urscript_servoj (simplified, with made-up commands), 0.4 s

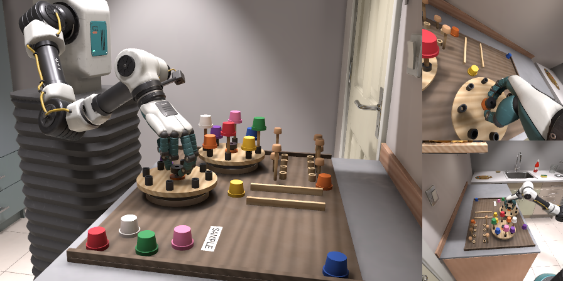R joints 33 27 91 14 -87 19, 564 -434 70, 0 0 -100, 93 -37 0, 31, tips 15 24 124, 24 70 125, 6 70 125, -10 40 66, -22 39 59. Torso joints 365. Base. Camera 931 -1172 350, -35 90 -26, 93 37 0
servoj([0.5696, 0.4725, 1.5800, 0.2384, -1.5134, 0.3253])
rq_move(172)
set_thumb([0.015, 0.024, 0.124])
set_index([0.024, 0.070, 0.125])
set_middle([0.006, 0.070, 0.125])
set_ring([-0.010, 0.040, 0.066])
set_little([-0.022, 0.039, 0.059])
set_torso([0.365])
set_base([0.000, 0.000, 0.0000])

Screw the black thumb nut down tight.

servoj([0.6554, 0.6463, 1.4190, 0.8909, -1.4981, -0.4435])
rq_move(173)
set_ring([-0.010, 0.041, 0.065])
set_little([-0.021, 0.039, 0.060])
set_base([0.000, 0.000, 0.0002])
